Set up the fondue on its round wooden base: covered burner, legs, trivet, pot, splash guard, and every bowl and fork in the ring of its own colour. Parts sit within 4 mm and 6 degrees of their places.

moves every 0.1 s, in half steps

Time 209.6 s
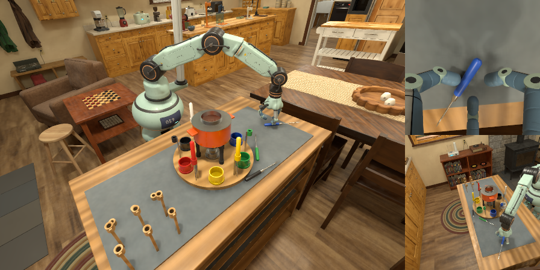C538 R583647466499600501497499600038t500473633i523514633m477514632e509546486

R500516500
R498530499
R498534499498498499500
R500530500
R499518502
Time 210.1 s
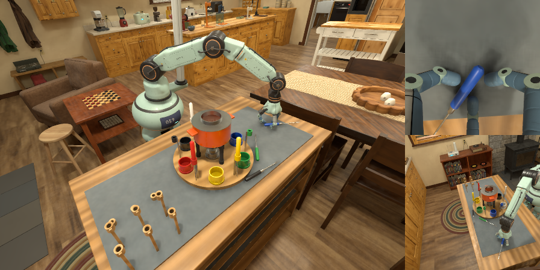C538 R583655466500600500497500600038t500473633i523514633m477514632e510549486

hold
R500500500
hold
Rt500506499i496497500m504497500
hold
Rt500505500i496497500
Rt500503500i496497500m504497500
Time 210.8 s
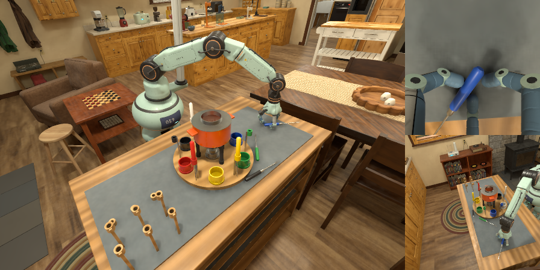C538 R583655466500600500497500600029t500478632i519511633m480511632e510550486

Rt500502500i496498500m504498500
Rt500503500i496498500m504498500
Rt500501500i495498500m504498500
Rt500498500i495497500m504497500
Rm504497500
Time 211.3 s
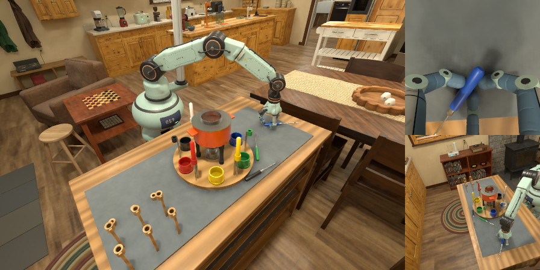C538 R583655466500600500497500600020t500479633i514509633m486509633e510550486

Ri495497500m504497500
Ri500499500m504497500
Rm504497500
Rm505497500
Rm505497499
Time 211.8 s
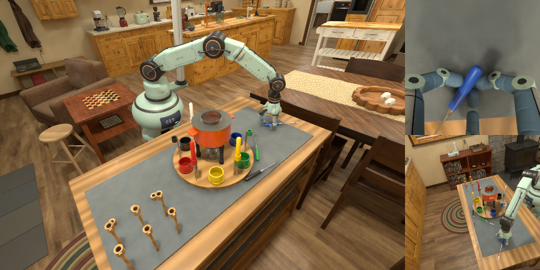C538 R583655466500600500497500600016t500477633i512507633m491506634e510550486

Rm505496499
Rt500504499i497499499m502498498
Rt500508497i492496495m506495494
Rt500512494i488493491m510493490
R500496500t500512494i489493491m511492490
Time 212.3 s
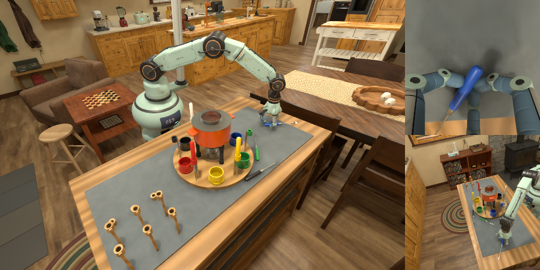C538 R583655466500600500497500600010t500479633i508505631m495505631e510550486

R497474498498498503500t500512493i491494493m510491491
R492446493495494509500i492494494m510491492
R487428490488488516500m509491492
R479422488482484522500
R473424486480482525500
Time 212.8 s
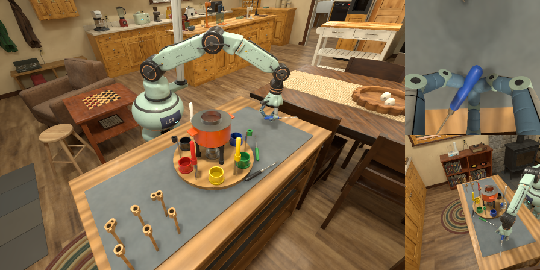C538 R579641464489599492488507599009t500479633i508505631m496505631e509544488

R471424485480482525500
R467426485480482525500
R464428486480482525500
R460434485479482527500
R457436486479482527500
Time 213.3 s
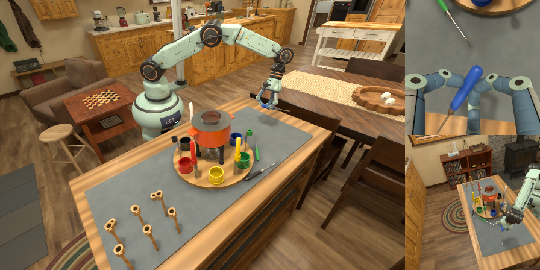C538 R569621459470591471469519593009t500479633i508505631m496505631e507538493

R453438486479482527500
R448442485479482527500
R446444484479482527500
R443442482480482525500m508490493
R440440483480482525500
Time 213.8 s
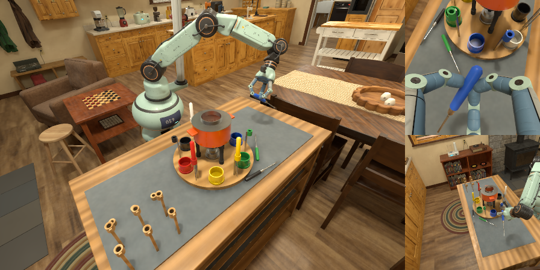C538 R555604454457575450449525582009t500479633i508505631m496505631e502527497

R439438482479482527500
R439434482479482527500
R441430479480482525500
R441428479480482525500
R443430478481482528500t500512492i492494494
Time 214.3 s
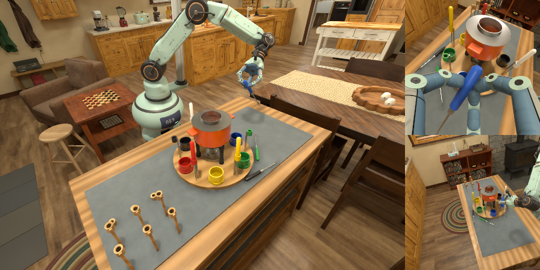C538 R538585448452553430429524566009t500479633i508505631m496505631e491514500

R447438480481484528500
R450446482480484525500
R454458484480482525500
R456472488480482525500
R459486490480482525500
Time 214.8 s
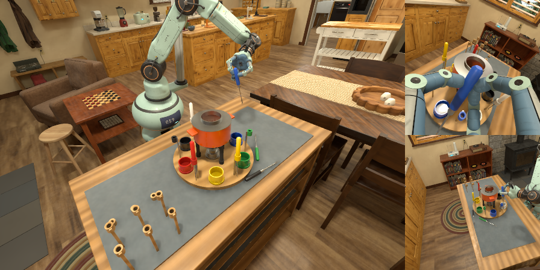C538 R525572443456527415415516549009t500479633i508505631m496505632e481506501

R463496492480482525500
R467508497483484525500
R470518499483484525500t500513492i493494495m507489493
R477524500485486521500
R483524501489490514500
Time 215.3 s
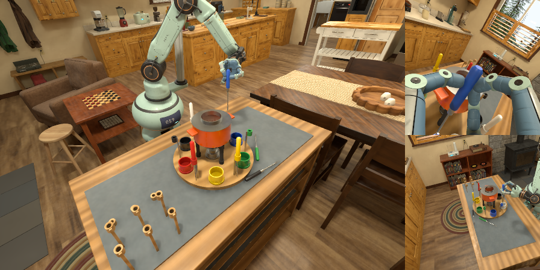C538 R516573442466503406406502534008t500479633i507505631m496505632e481505501

R493516500493496508500
R497506501
R500500500500500500500
hold
R500500500
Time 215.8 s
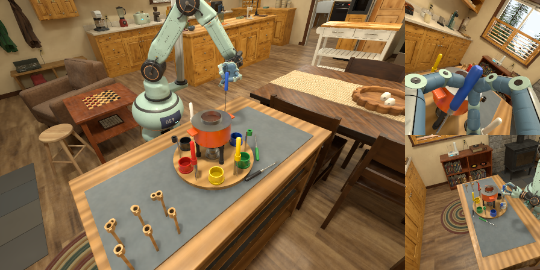C538 R515575442468499405405499532008t500479633i507505631m495505632e483507501

R503504502
R507510504
R505514503
R502518501
R500518500
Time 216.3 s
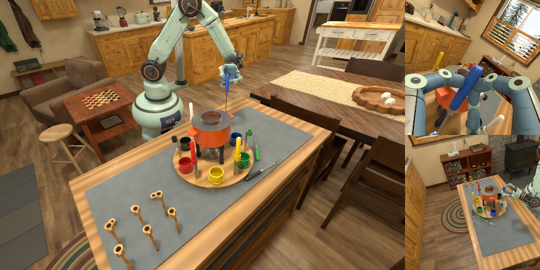C538 R516578443468499405405499532008t500479633i507505631m495505632e485508501

R500518500
hold
R500504500
hold
hold
R495518497502500497500
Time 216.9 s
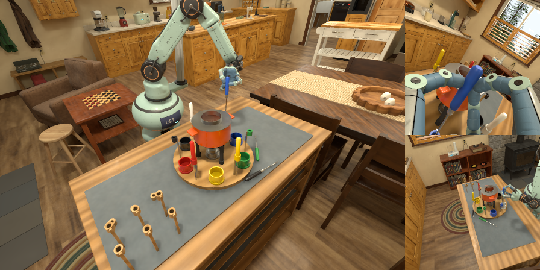C538 R516580443468499405405499532008t500479633i507505631m495505632e487510501

R489540496502500492500t500513491i494494496m506488493
R490562497
R496574500501500498500
R500574500
R500568500
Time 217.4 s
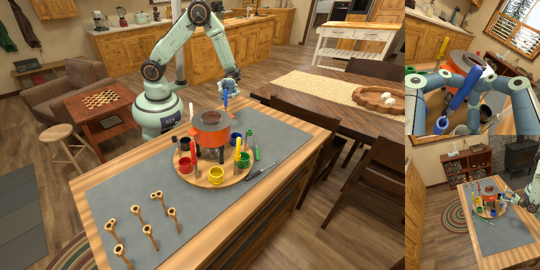C538 R515596442469501405405502531008t500479633i507505632m495505632e495518500

R498552499
R497538501
R499530502
R500526500
R500516500
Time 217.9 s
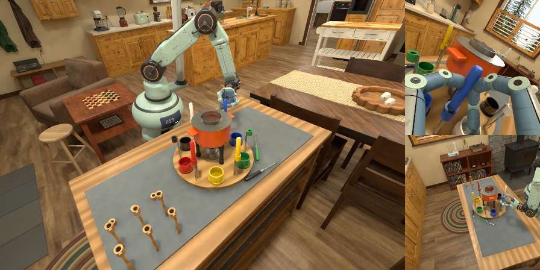C538 R515607442469501405405502531008t500479633i507505632m495505632e501526500

hold
hold
Rt500510493i496496497m505491494
R500500500t500504498i499498499m502497498
Rt500499500i501500500m499500500
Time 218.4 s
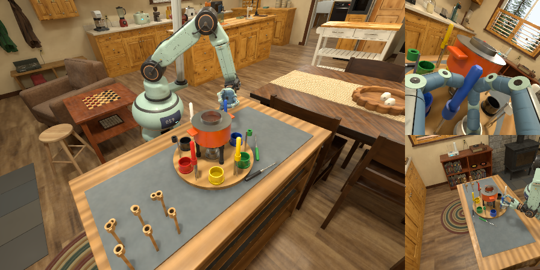C538 R515608442469502405405503531009t500478633i508505632m495505632e502527500

R501500505t500497500i503502500m497502500
R509500528t500496499i504502500m495502500
R517498550501502498500t500489499i513507500m482509499
R523494551510504492500t500492500i513507501m483508500
R530488536519508483500t500499500m488506501
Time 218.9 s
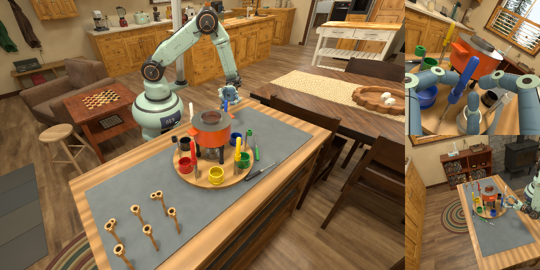C538 R518607450468505406406504533033t500468633i518511632m482512632e502526505

R537480513524510479500t500505500m496502501
R545474492527510479500m499500500
R553470469527510479500
R559468449526512476500
R557472432526510476500t500501500
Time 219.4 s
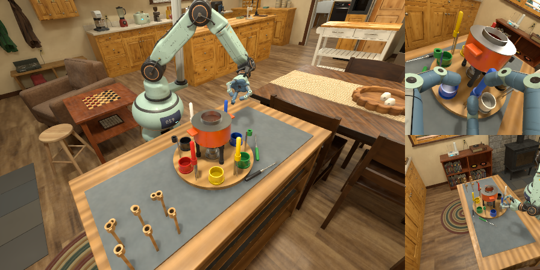C538 R530601446462534414412514545037t500473633i523513633m477513632e494517501

R556482422525508478500
R551494419527510479500
R545506417528510477500
R539518419526508476500
R533526424526508476500
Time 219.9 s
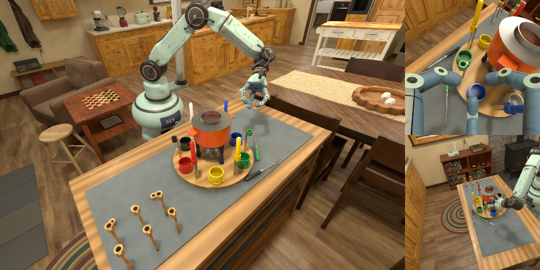C538 R543602425465562430420519557037t500474633i523513633m477513632e493520489

R530534430526510476500
R527538432525510478500
R523542437525510478500
R522544443528510477500
R522546448528510477500
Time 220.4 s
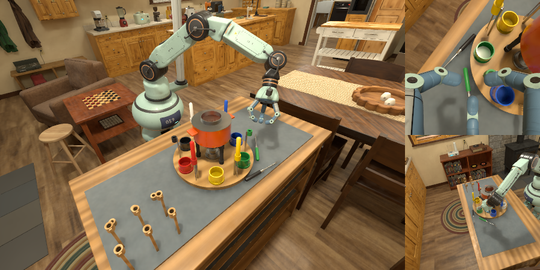C538 R551613408474584452431519570037t500474633i523513633m477513632e495529475

R520550447526510476500
R521552450526510476500
R519554453526510476500
R518560455527510479500
R517566456527510479500
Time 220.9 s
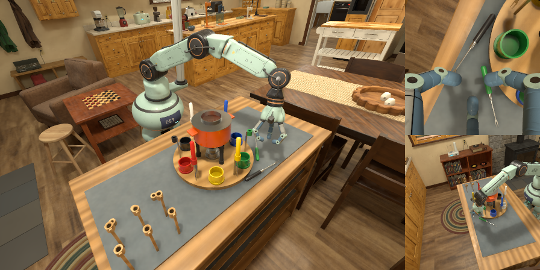C538 R557627396490597476442514580037t500474633i523513633m477513632e496546461

R516574461525510478500
R514576469522510478500
R509570482515506486500
R503556495509502493500
R502532501
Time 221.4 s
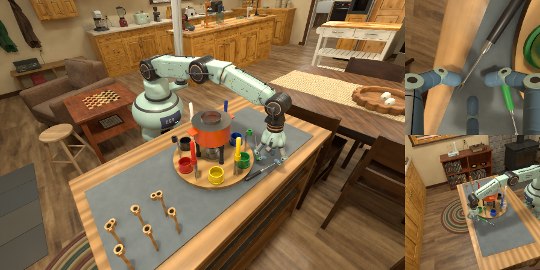C538 R560646389503600494449507586037t500474633i523513633m477513632e495567451

R500512500501500498500
hold
R500500500
R500502500t500505500i496497500m504497501
R501516498m504497501
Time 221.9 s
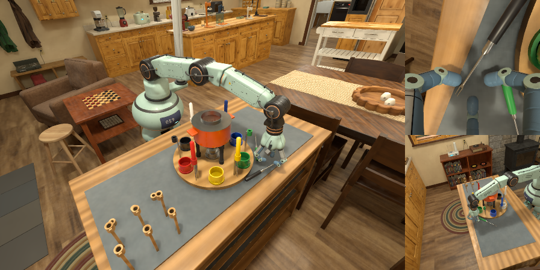C538 R560647390504600494449507586035t500475633i522513633m478513633e495568451

R501530498501502498500i496497500m504497500
R501536498t500500499i498499499m502499499
R501530498t500503497i494497496m506497496
R503518499t500500499i497499499m503499499
Rt500503498i494497497m506496497
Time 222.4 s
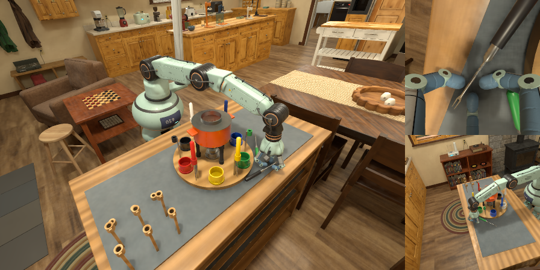C538 R561655389505600495450507586022t500480631i516509631m484509631e495574450

Rt500498502i502501502m498501502
R500500500t500502500i498499499m502499499
Rt500503501i498499502m502499502
Rt500505501
Rt500504501i498498502m503498502
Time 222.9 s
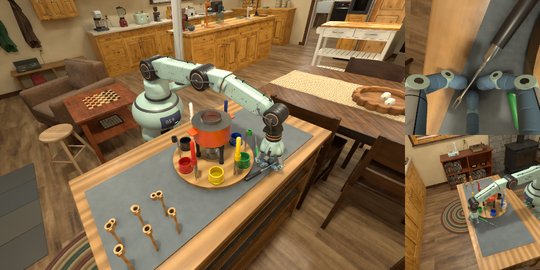C538 R561655389505600494450507586015t500483632i513508632m487507632e495574450

Rt500504501i497498501m504498501
Rt500504500i496497500m504498500
Rt500505500i495497500m505497500
Rt500505500i495497500m505497500
Rt500500499i495497500m505497500
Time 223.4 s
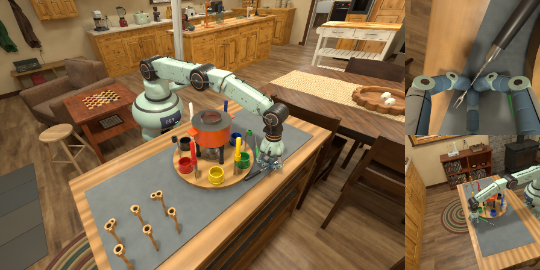C538 R561655389505600494450507586003t500489634i508505633m493505634e495574450

Rt500499499i495497499m504497499
Rt500504497i496497496m505497495
R500500500i496498495
R508496507
R514490515500498500500t500505498i495497496m505497496
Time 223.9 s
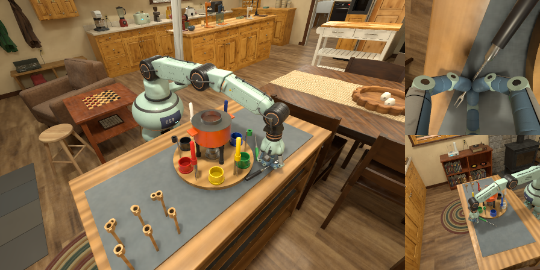C538 R562654390505600495450507586001t500490632i507504632m494504633e496574451

R522492525500496500500m506496496
R527496533500494500500
R533500543500488500500
R535498551500484500500i494496495m506496495
R532498559500482500500
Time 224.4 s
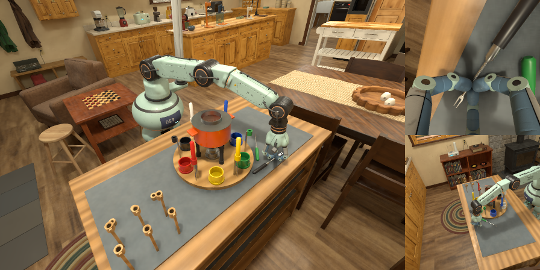C538 R570653401505600495442507581001t500490632i507505633m494504633e500572456

R530498560500482500500
R529498561500482500500
R527498560500480500500
R524500561500482500500
R526500562500484500500
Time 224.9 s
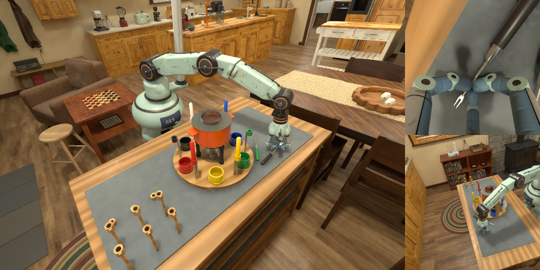C538 R577653418506600496429507570001t500490632i507505633m494504633e504563463

R524500561500486500500
R523498563500488500500
R523498563
R523498563500496500500
R523498563
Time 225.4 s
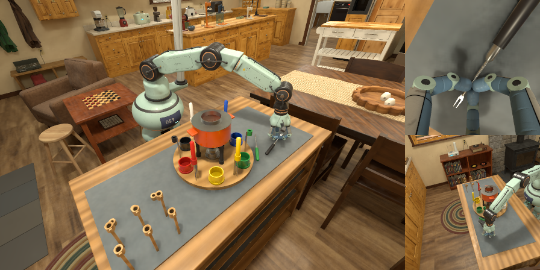C538 R584653434507600496423508564001t500490632i507505633m494504633e507559471

R523500563
R524500561
R522500557
R520502549
R515506537
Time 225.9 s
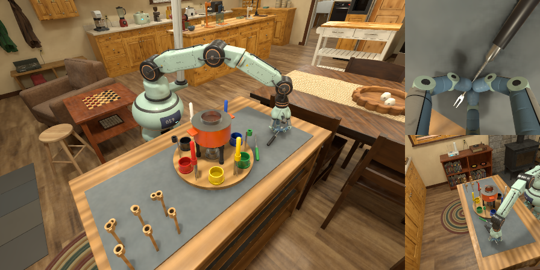C538 R590653449506600496423508564001t500490632i507505633m494504633e510558479

R511508528
R509506520
R506504510
hold
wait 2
R500498500t500503498i496497496m504497496
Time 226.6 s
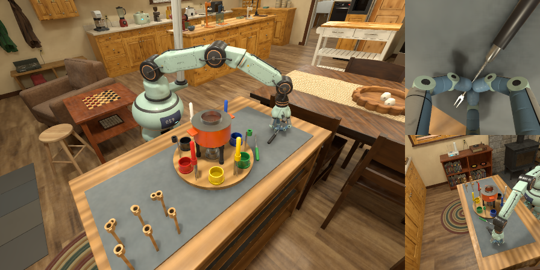C538 R592654453506600496423508564001t500490632i506505633m494504633e512559482

Rt500495499i504502498m496502498
R500496500t500486500i514507499m486507499
R500492500t500483502i517509501m483509500
R499474502
R494458499t500494501i507504501
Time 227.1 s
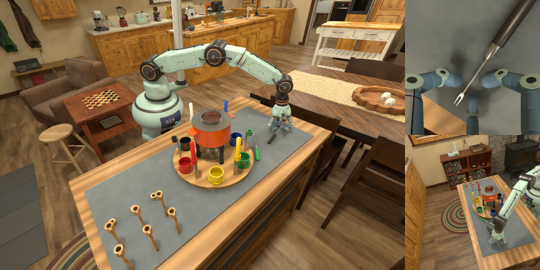C538 R592652453507600496423508564033t500474633i521512633m480512632e511557482

R478454482503500502500t500499499
R460462462504500505500t500500499
R447478445504500505500
R441492435503500507500
R445500432503500507500
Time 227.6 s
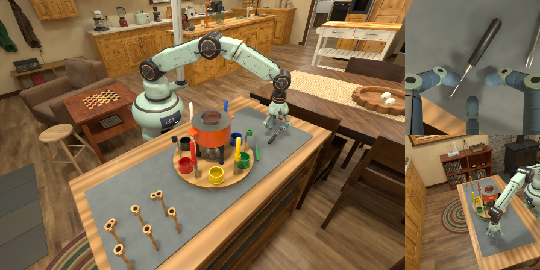C538 R580644442503600499423503564038t500473633i523514633m477514632e505547476

R452504436503500507500
R467516454504500505500
R484524472502500504500
R495518485
hold
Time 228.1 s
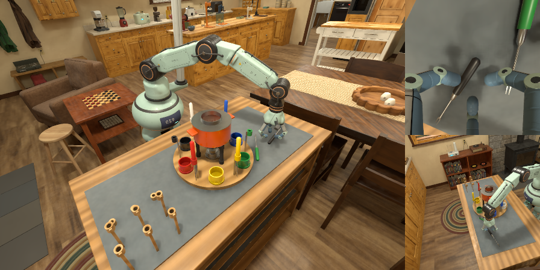C538 R573647432500600502423499564038t500473633i523514633m477514632e503550469

hold
hold
R500516500
R502530501500498500500
R502534501
